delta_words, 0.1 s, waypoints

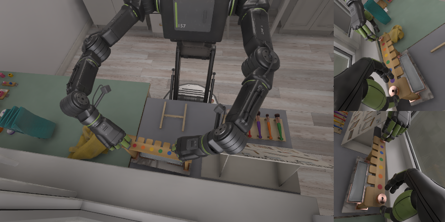R -225 632 234, 0 100 0, 81 0 -59, 36, tips 15 22 125, 23 72 126, 6 73 125, -10 40 66, -21 39 59. L 23 634 186, 1 100 0, 99 -1 -12, 36, tips 15 -21 125, 24 -72 125, 6 -72 125, -10 -40 66, -21 -39 60. Base. Camera 871, -7 87 49, 100 8 0

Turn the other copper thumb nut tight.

R right 3 down 6 near 1 close 1t500501500i500500500m500500500r500500500l500500500 L left 1 down 4 near 8 close 1t500500500i500501500m500499500r500500500l500500499 B500500500
